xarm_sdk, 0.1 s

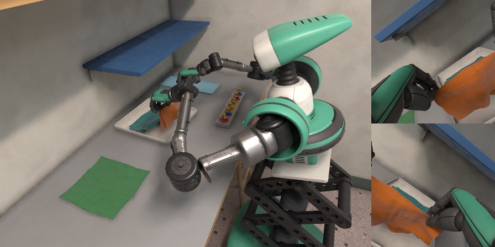R 574 -96 180, 31 11 -94, 95 6 32, 0, tips 15 39 126, 22 54 127, 4 53 128, -12 47 121, -28 49 109. L 571 96 180, 33 -12 -94, -94 7 -34, 0, tips 15 -52 119, 22 -59 125, 4 -56 125, -12 -52 122, -28 -54 109. Base. Camera -2 900 760, 41 -72 -56, -88 -46 -5
right.set_servo_cartesian([574.3, -95.5, 180.4, 161.2, -4.8, 95.3])
right.set_gripper_position(0)
right.move_thumb(15.0, 39.3, 126.3)
right.move_index(21.7, 54.3, 126.8)
right.move_middle(3.8, 52.6, 127.9)
right.move_ring(-12.1, 47.3, 121.2)
right.move_little(-27.6, 49.1, 109.5)
left.set_servo_cartesian([571.3, 95.8, 180.2, -159.9, -4.8, -96.3])
left.set_gripper_position(0)
left.move_thumb(14.8, -52.1, 118.9)
left.move_index(21.9, -58.7, 125.5)
left.move_middle(4.1, -56.4, 124.9)
left.move_ring(-12.3, -52.0, 122.0)
left.move_little(-28.1, -54.0, 109.4)
base.move(0.0, 0.0, 0.0)

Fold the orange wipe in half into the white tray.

right.set_servo_cartesian([574.2, -96.0, 180.5, 161.2, -4.8, 95.3])
right.set_gripper_position(3)
right.move_thumb(16.7, 64.6, 117.4)
right.move_index(19.9, 39.6, 121.1)
right.move_middle(4.7, 41.9, 122.3)
right.move_ring(-12.0, 47.6, 121.1)
right.move_little(-27.5, 49.1, 109.5)
left.set_servo_cartesian([571.4, 96.3, 180.3, -159.8, -4.7, -96.3])
left.move_thumb(22.4, -85.6, 92.5)
left.move_index(19.4, -30.0, 110.1)
left.move_middle(4.7, -41.8, 117.8)
left.move_little(-27.9, -54.8, 109.4)
base.move(-0.1, 0.1, 0.0)
